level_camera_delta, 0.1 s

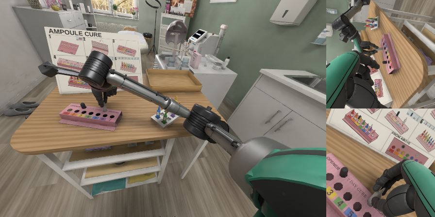R -209 303 361, -15 99 3, -23 -6 97, 8, tips 15 35 124, 23 58 125, 6 59 126, -10 43 56, -22 41 51. L -485 191 133, -11 78 62, -98 1 -18, 61, tips 15 5 124, 15 -99 126, 6 -44 74, -10 -40 66, -21 -39 60. Base. Head -30 28. Camera 1199, 8 65 76, 99 -12 0

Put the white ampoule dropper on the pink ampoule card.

R502511499502500504492t499507498i500498499m500495498r500500500l500500500 L500500500500500500501t500501500i500500500m500500499r500500500l500500500 B500500500
